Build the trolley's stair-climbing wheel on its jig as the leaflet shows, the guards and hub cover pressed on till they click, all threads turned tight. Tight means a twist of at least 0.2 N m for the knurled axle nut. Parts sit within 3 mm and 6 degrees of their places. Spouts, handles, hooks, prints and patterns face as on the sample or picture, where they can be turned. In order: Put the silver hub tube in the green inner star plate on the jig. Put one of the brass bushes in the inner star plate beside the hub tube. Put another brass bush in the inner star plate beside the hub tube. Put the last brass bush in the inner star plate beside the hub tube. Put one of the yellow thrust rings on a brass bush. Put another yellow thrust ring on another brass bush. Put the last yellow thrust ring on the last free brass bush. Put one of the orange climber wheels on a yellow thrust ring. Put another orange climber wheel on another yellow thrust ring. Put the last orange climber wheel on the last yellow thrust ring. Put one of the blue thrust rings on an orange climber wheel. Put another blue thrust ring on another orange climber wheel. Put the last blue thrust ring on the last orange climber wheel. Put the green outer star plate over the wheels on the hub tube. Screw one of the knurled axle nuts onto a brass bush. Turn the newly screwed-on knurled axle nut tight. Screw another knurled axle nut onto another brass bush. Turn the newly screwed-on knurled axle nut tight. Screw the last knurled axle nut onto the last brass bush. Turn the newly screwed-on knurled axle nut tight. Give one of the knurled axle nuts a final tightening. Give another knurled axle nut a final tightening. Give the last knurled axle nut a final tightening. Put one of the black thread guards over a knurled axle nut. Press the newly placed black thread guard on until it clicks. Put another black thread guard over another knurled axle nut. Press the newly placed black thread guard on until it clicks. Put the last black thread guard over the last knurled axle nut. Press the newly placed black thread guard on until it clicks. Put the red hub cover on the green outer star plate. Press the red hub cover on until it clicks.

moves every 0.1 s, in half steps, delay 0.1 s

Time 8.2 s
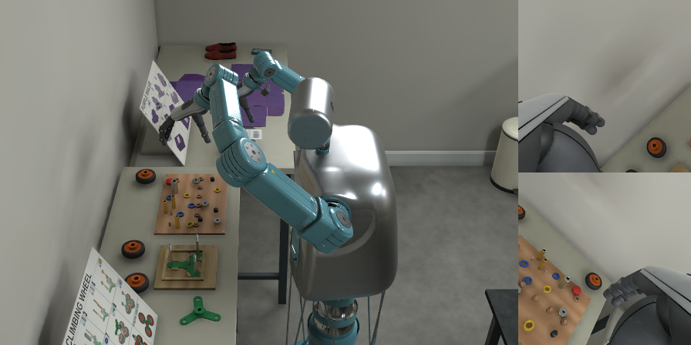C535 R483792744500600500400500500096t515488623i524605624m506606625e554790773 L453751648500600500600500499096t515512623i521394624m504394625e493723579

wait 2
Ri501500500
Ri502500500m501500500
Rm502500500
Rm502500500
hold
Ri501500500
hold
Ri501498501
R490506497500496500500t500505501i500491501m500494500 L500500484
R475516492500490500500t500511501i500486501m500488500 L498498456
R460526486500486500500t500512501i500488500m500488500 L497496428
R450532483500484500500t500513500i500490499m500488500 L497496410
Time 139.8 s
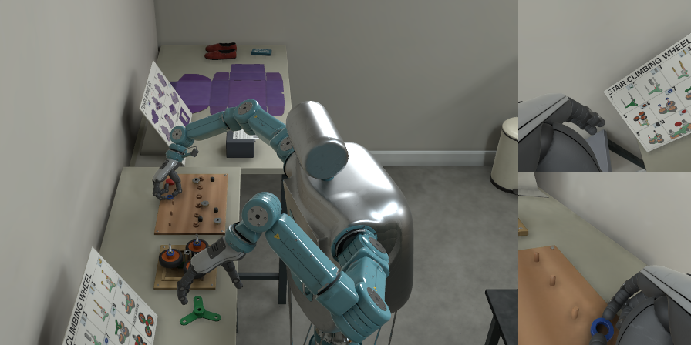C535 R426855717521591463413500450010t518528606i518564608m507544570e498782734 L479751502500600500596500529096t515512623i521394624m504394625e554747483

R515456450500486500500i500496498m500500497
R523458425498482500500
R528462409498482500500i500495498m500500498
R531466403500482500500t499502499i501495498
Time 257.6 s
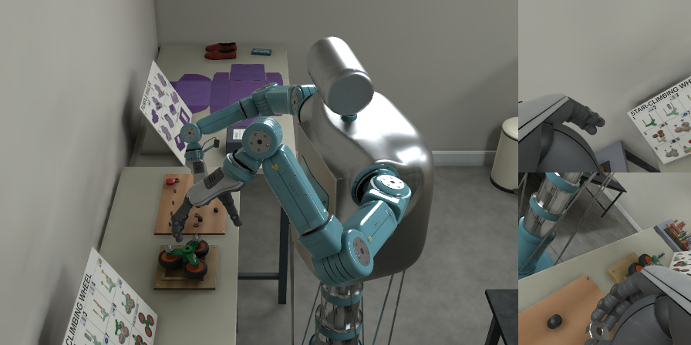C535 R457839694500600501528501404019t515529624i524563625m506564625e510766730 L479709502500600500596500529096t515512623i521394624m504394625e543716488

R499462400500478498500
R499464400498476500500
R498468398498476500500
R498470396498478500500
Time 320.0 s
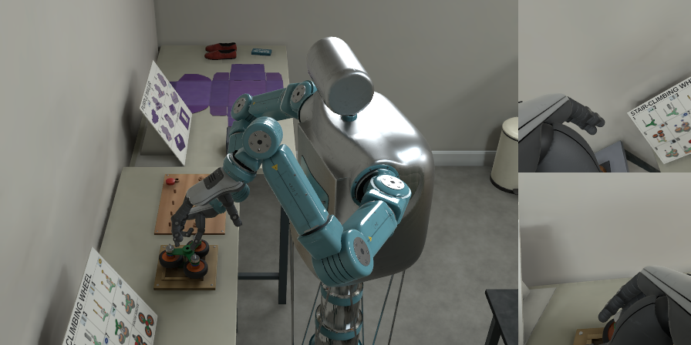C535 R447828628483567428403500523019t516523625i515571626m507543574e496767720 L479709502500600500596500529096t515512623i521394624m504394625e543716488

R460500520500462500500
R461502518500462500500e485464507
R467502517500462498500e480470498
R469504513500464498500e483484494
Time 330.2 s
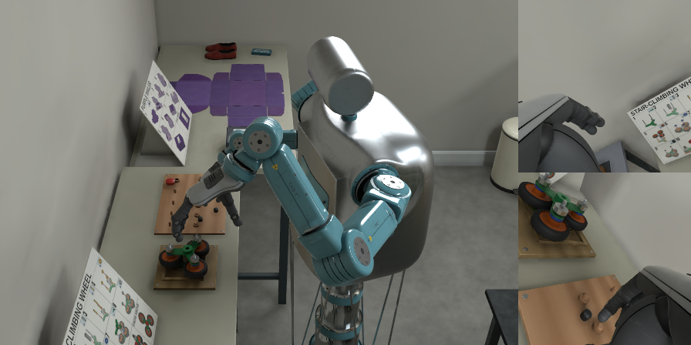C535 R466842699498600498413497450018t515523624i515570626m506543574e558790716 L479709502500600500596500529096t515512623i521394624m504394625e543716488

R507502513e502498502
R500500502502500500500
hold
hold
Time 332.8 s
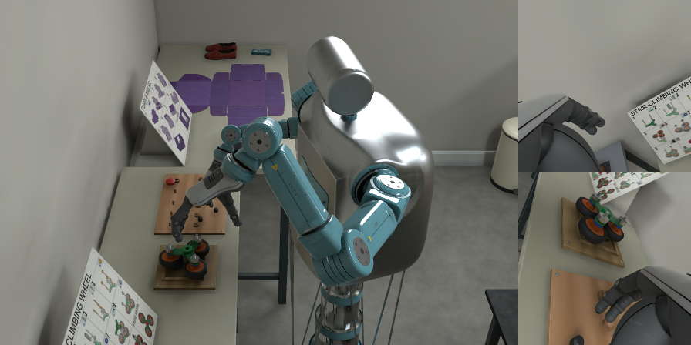C535 R467843700500600500438500421042t515518624i524576625m506575625e550784724 L479709502500600500596500529096t515512623i521394624m504394625e543716488

Rt500508500i500495500m500495500
Rt500503500i500495500m500496500
Rt500503500i500497500
Rt501508498i499495499m500495499
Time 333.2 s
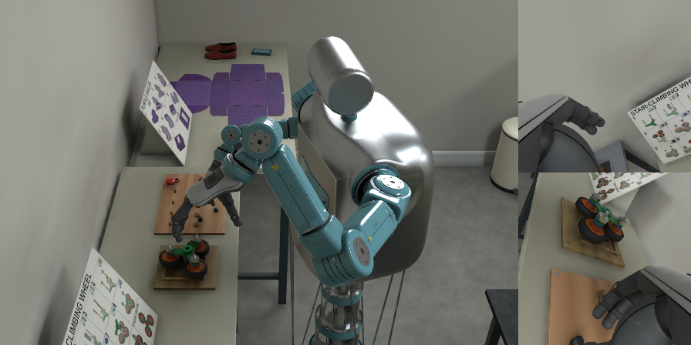C535 R467843700500600500438500421025t515526624i524567625m506566625e550784724 L479709502500600500596500529096t515512623i521394624m504394625e543716488

Rt500501500i500499500m500499500
R500510500500498498500t501509498i499496499m500496499
R500522500t499498501i500501501m500502501
R500528500
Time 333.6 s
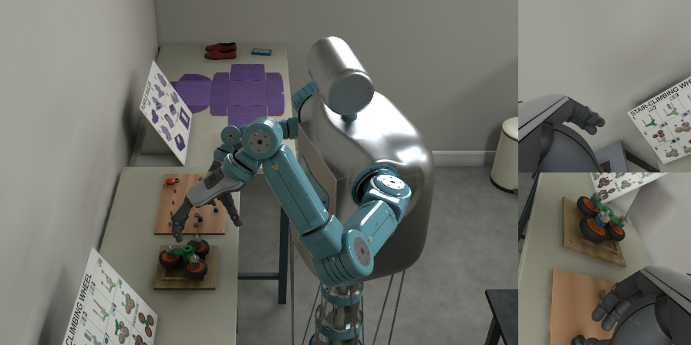C535 R467845700500600500439500421016t516533623i523563625m506563625e549784724 L479709502500600500596500529096t515512623i521394624m504394625e543716488

R500528500
R502524500
R502522500t500499500
R500518502
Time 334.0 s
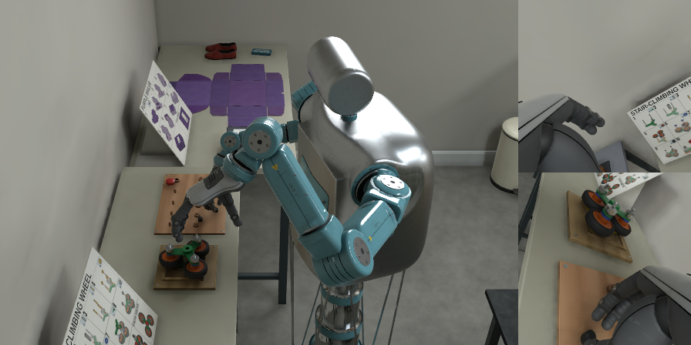C535 R468850700501600500439500421022t515529624i523565626m506566626e548786722 L479709502500600500596500529096t515512623i521394624m504394625e543716488

R498516500
R500512500
R500510500
hold
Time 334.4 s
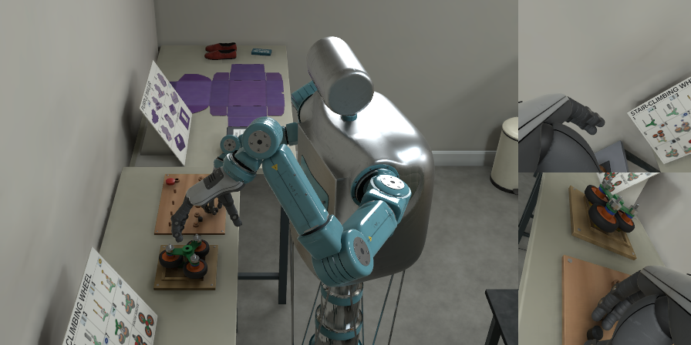C535 R467853700500600500439500421022t515528624i523565626m506566626e548787721 L479709502500600500596500529096t515512623i521394624m504394625e543716488

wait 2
Rt500505500i500495500m500495500
Ri500494500
Rt500505500i500494500m500494500
Rt500505500i500493500m500494500
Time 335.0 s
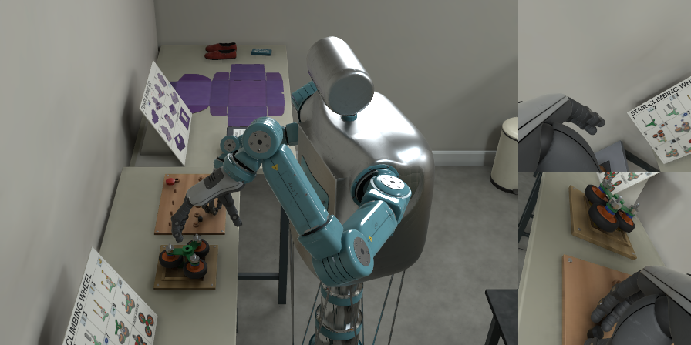C535 R467853700500600500439500421014t515532624i524561626m506561626e548787721 L479709502500600500596500529096t515512623i521394624m504394625e543716488

Rt500504500i500493500m500494500
Rt500500499i500493499m500497499
Rt500503499i500497499
Rt501509497i499496498m500497498
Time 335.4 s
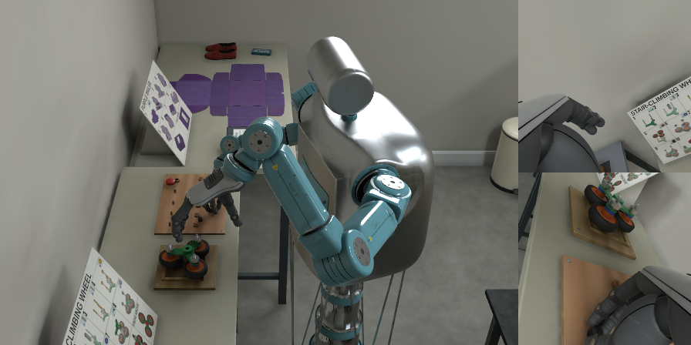C535 R467853700500600500439500421009t515532625i524556626m506557626e548787721 L479709502500600500596500529096t515512623i521394624m504394625e543716488

Rt502515496i499495498m500495498
Rt502516495m500494497
R502498500i498493497
R502486500t501513496
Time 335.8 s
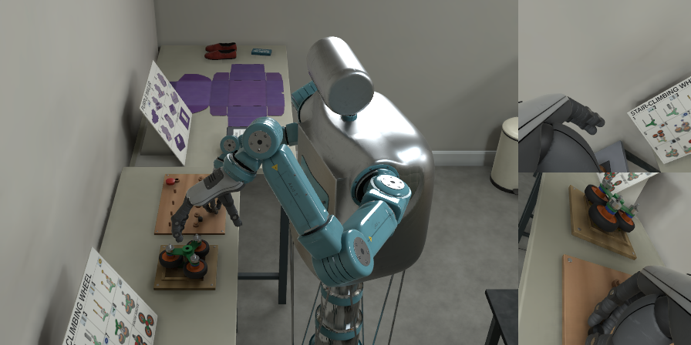C535 R467853700500600500439500421006t515535624i525556626m506557625e548787721 L479709502500600500596500529096t515512623i521394624m504394625e543716488

R497470494
R494456480500496500500
R492450461500492500500
R488448439498490500500
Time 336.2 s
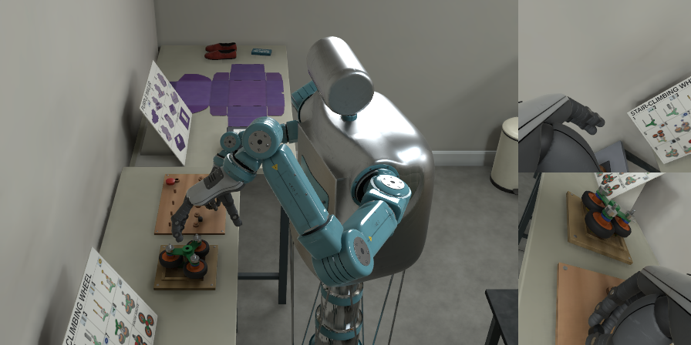C535 R467846698500600500440500420006t515535624i524556625m506557625e548785723 L479709502500600500596500529096t515512623i521394624m504394625e543716488

R484450421498490500500
R484456413500488500500e465512491
R481460409500488500500
R481462409500490500500
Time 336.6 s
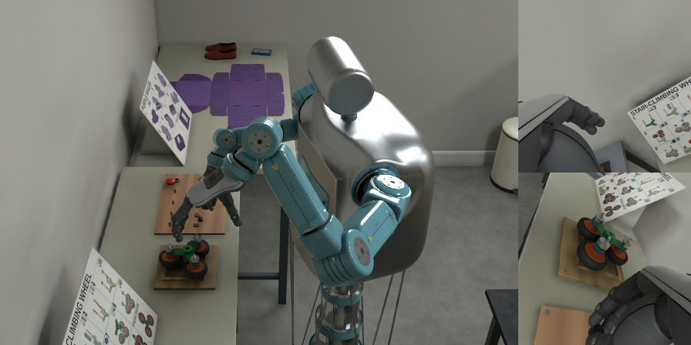C535 R464836681500600500447500415006t515535624i524556625m506557625e540787722 L479709502500600500596500529096t515512623i521394624m504394625e543716488

R481464409498490500500
R481468407498490500500
R481472407498490500500
R484476411500490500500e444524455
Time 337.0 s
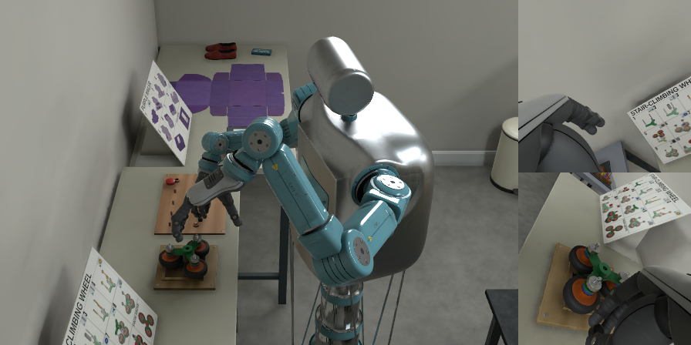C535 R459829661500600500454500411006t515535624i524556625m506557625e528790717 L479709502500600500596500529096t515512623i521394624m504394625e543716488

R484482419500490500500
R488492433498490500500
R492500455498492500500
R496502478
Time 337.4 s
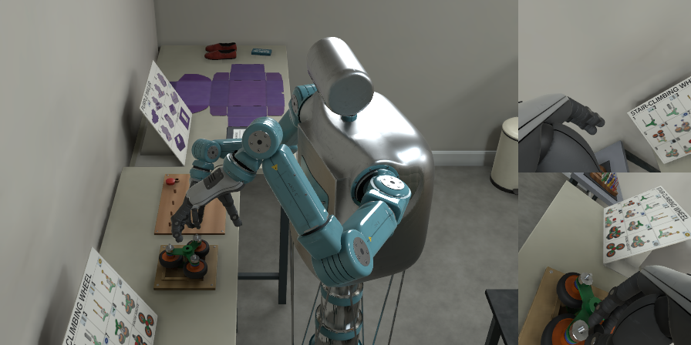C535 R456826645501600500460500408006t515535624i524556625m506557625e519794708 L479709502500600500596500529096t515512623i521394624m504394625e543716488

R499500494500498500500
hold
hold
R500512502502500498500
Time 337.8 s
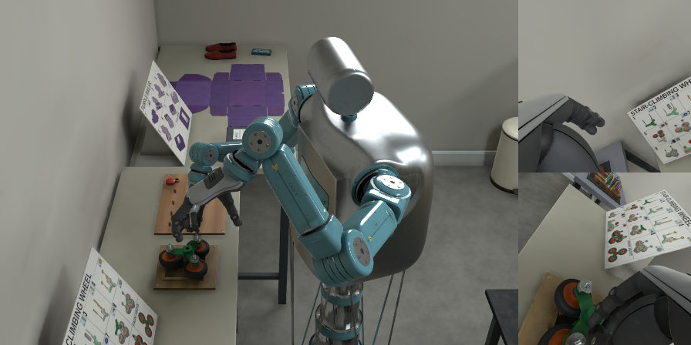C535 R456826644501600500461500408006t515535624i524556625m506557625e518794708 L479709502500600500596500529096t515512623i521394624m504394625e543716488

R500524504506500497500
R500526504506500497500
R500520502
R500518500
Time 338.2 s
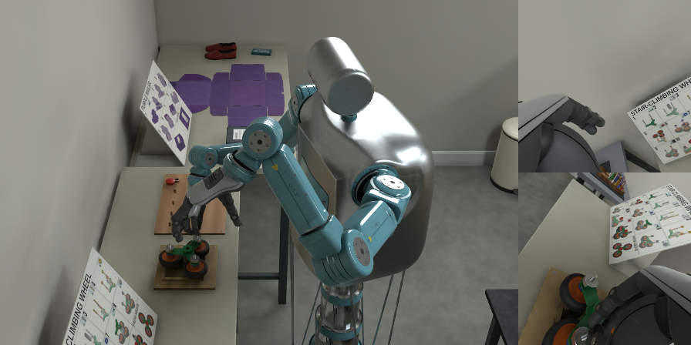C535 R456830644502600503461504408006t515535624i524556625m506557625e519794707 L479709502500600500596500529096t515512623i521394624m504394625e543716488

R502516500
R500510500
R500504500
hold
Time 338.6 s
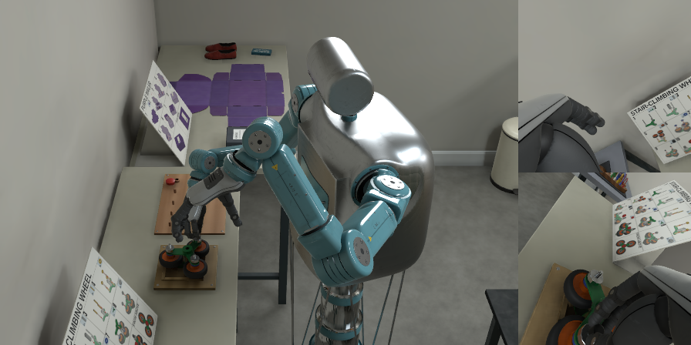C535 R456833644502600503461504408006t515535624i524556625m506557625e519795707 L479709502500600500596500529096t515512623i521394624m504394625e543716488

hold
Rt501507498i499497499m500497499
Rt500499500i500500501m500499500
Ri500501500m500501500
R500500500t500498500i500501500m500502500
R500494500498500502500t500498500i500502499m500503500
R500484500496500502500t500498500i500503500m500503500
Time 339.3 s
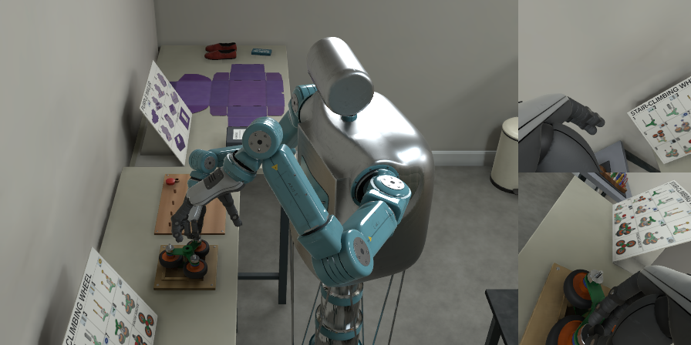C535 R456832644502600503461503408011t515533624i524558626m506560625e519795707 L479709502500600500596500529096t515512623i521394624m504394625e543716488

R500478502494500503500t500497500i500504500m500504500
R500480502496500502500t500498500i500505500
R500488500498500502500
Ri500502500
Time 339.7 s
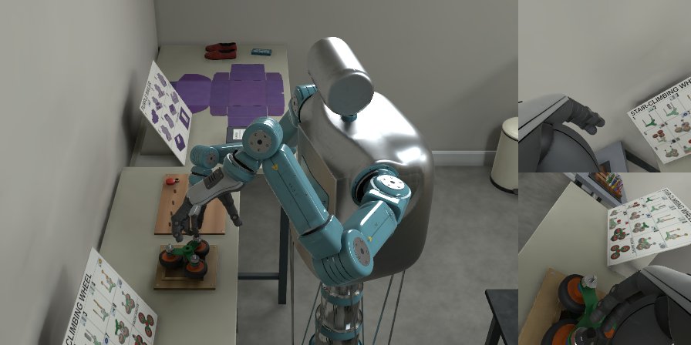C535 R456828644500600500461500408018t515530624i524563626m506563625e520794708 L479709502500600500596500529096t515512623i521394624m504394625e543716488

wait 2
Rt500505500i500494500m500495500
R498502500
Rt500505500i500494500m500495500
Rt500505500i500493500m500495500
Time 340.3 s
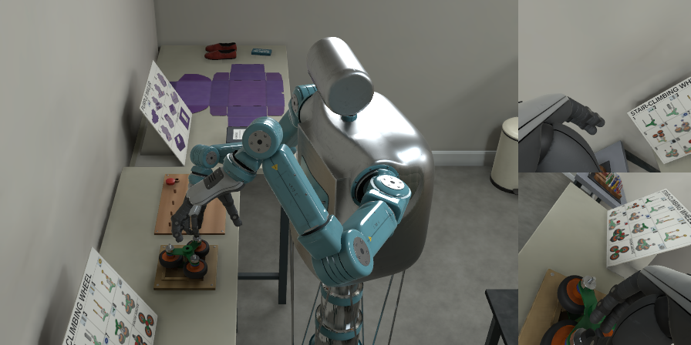C535 R456829644500600500461500408010t515534624i524559626m506559625e520794708 L479709502500600500596500529096t515512623i521394624m504394625e543716488

Rt500504500i500494500m500495500
Rt500504500i500493500m500495500
R500504498t500505500m500494500
R500508498t500505500
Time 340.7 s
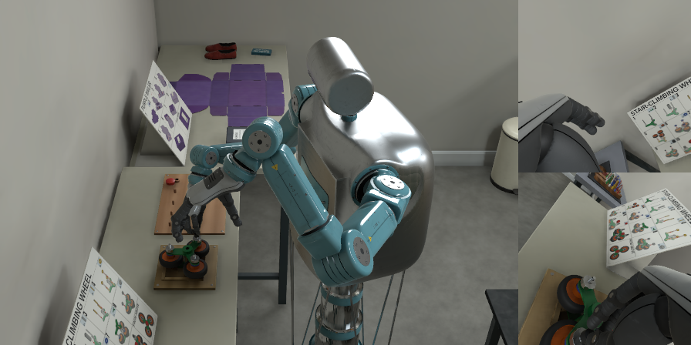C535 R456829644500600500461500408000t515539624i524552626m506554626e520794708 L479709502500600500596500529096t515512623i521394624m504394625e543716488

R500510500t500503499i499498499m500498499
R502512502t501512496i498494498m499494497
R502516502500500500500t502522490i497490495m499490494
R502520502t504531484i495484492m498486492
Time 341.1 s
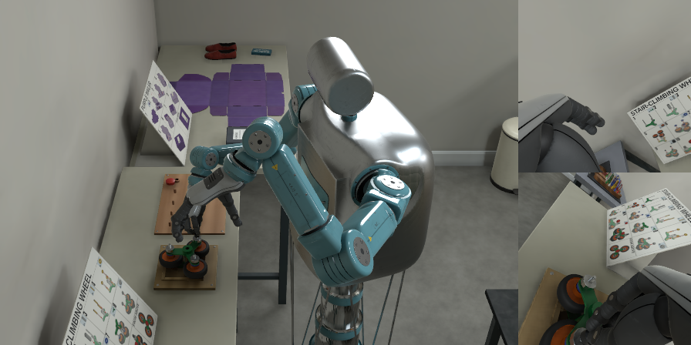C535 R456830644499600500461499408000t515542624i524550626m506550624e520794708 L479709502500600500596500529096t515512623i521394624m504394625e543716488

R502524500t503525488i495485494m499489494
R500528500t502520491i496487495m499493496
Rt502515494i497490496m499496498
R500524498t501509497i497494498m500498499
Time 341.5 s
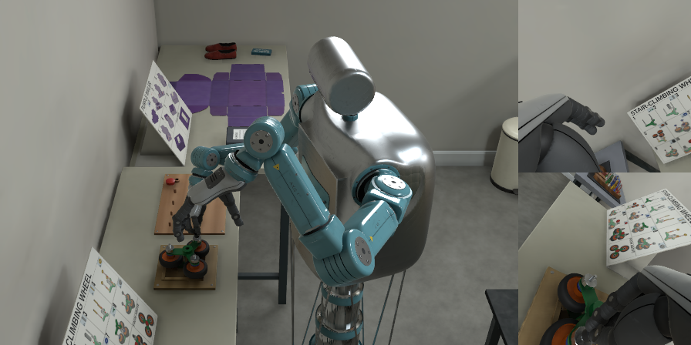C535 R456830645499600499461499408000t515544623i526547625m506548624e520794708 L479708502500600500596500529096t515512623i521394624m504394625e543716488

R502514498t500504499i497498499m499500500
R502500498
R500484500t501504499i499500500
R500468500t501506498i499500500e494496499
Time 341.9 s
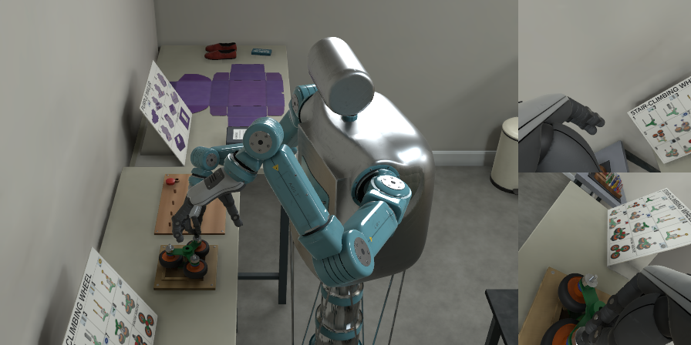C535 R456830644500600500461500408000t514542624i524547624m506549624e520794708 L479709502500600500596500529096t515512623i521394624m504394625e543716488

R500464500m500498500
R502474500t501508497i499498499m500497499
R500486500t502510496i499497498m500496498
hold
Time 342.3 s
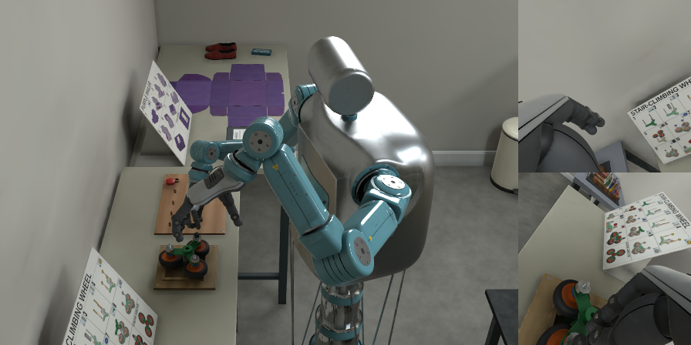C535 R456824644500600500461500408000t515542624i523548625m506549625e519793708 L479709502500600500596500529096t515512623i521394624m504394625e543716488

Rt502511496
Rt502513495i499496498m500496497
Rt501506498i500500499m500499499
Rt500502499i501502500m500501500
Rt500501499m499501501
Rt500502499
R500500504i501504501
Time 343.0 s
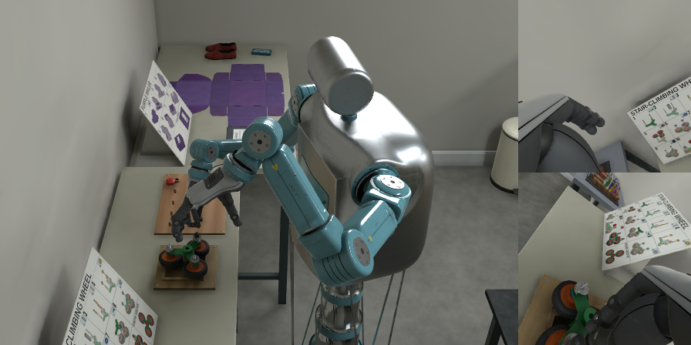C535 R456823644500600500461500408000t514541624i524547625m506550625e518793708 L479709502500600500596500529096t515512623i521394624m504394625e543716488

R500504524500504500500t500499500i501506501m500504501
R503508552500508500500t500492500i502513502m500511501
R505512578500510500500t500486501i502514501m500516501
R505514594500510500500i502517501
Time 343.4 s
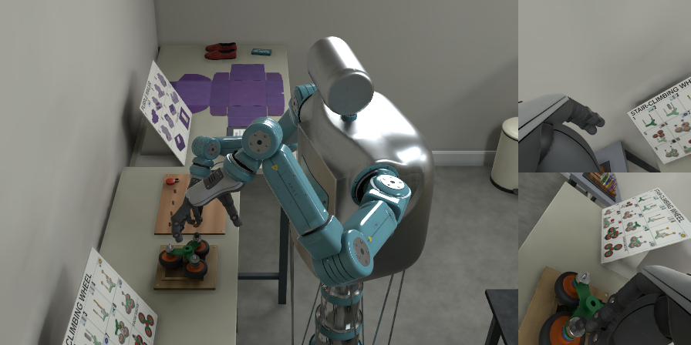C535 R457825654500600500457499410007t514535624i525555627m506559626e524791714 L479709502500600500596500529096t515512623i521394624m504394625e543716488

R506516602500512500500i500513500e550478541
R506518604500512500500i499507499m501503500e550480535
R506518606502510500500m501501500e545480530
R504518606502510500500i499499499
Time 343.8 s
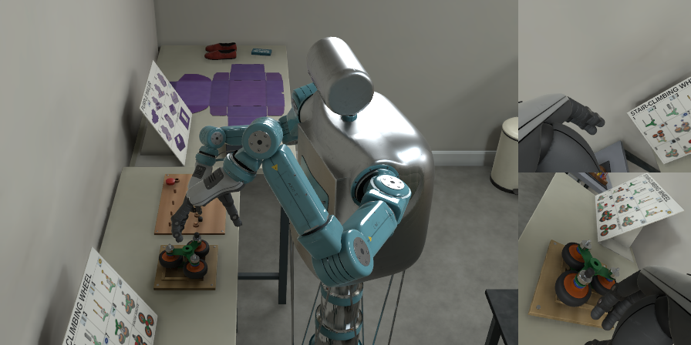C535 R458828676500600499450499414024t514527625i524567626m506566626e534786722 L479709502500600500596500529096t515512623i521394624m504394625e543716488

R506518606500510500500t501501500m500499500
R506518606500510500500
R504518606502510500500
R504520604502512500500
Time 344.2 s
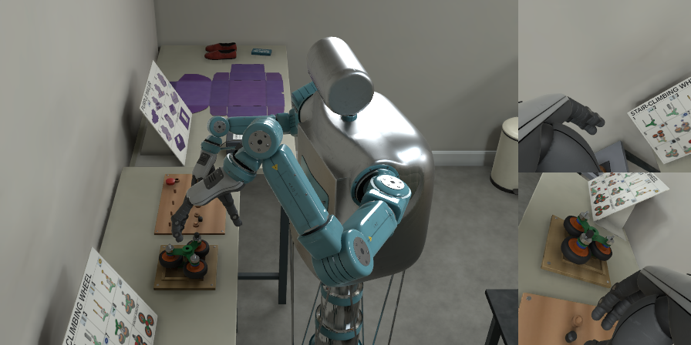C535 R459832699499600499444499417022t515528625i524566626m506565626e541782726 L479709502500600500596500529096t515512623i521394624m504394625e543716488

R506520604502512498500
R506520604502510498500
R506520606502510500500
R506520604500510500500
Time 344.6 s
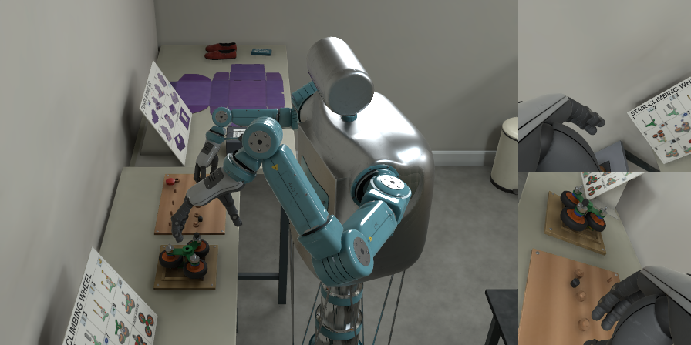C535 R461836722500600500437500422022t515528625i524566626m506565626e542780728 L479709502500600500596500529096t515512623i521394624m504394625e543716488

R505522600500510500500
R503524594502512500500
R503524578502512500500
R503524558502510500500
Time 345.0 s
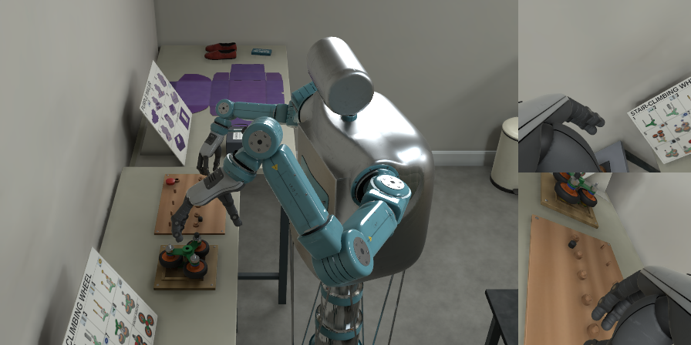C535 R462841741500600499431499428022t515528625i524566626m506565626e537778729 L479709502500600500596500529096t515512623i521394624m504394625e543716488

R503516532502506500500
hold
hold
hold
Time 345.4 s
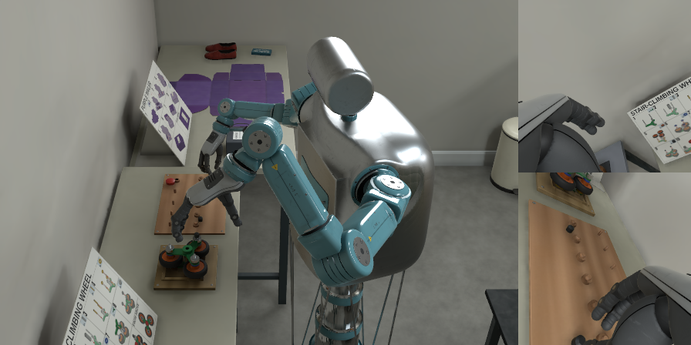C535 R462843745500600500429500430022t515528625i524566626m506565626e535778729 L479709502500600500596500529096t515512623i521394624m504394625e543716488

R498520500
R498538502
R498542502
R500534500
